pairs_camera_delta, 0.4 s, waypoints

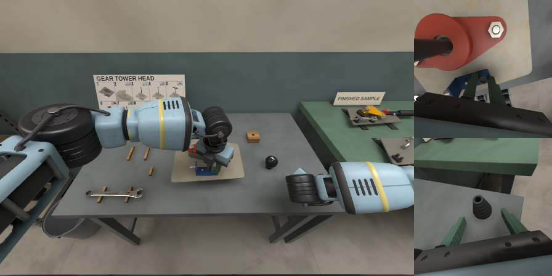R 395 168 568, 68 16 72, 50 62 -61, 78. L 24 106 557, 1 69 72, 87 36 -35, 24. Base. Head 0 46. Camera 1336, 0 -70 -72

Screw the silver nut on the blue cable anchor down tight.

R: position x=+0 y=+0 z=+0 | L: position x=+0 y=+0 z=+0 rotation rx=+0.0 ry=+10.4 rz=+11.1 grip=-11 | base forward=+1 left=+0 turn_left=+0.0
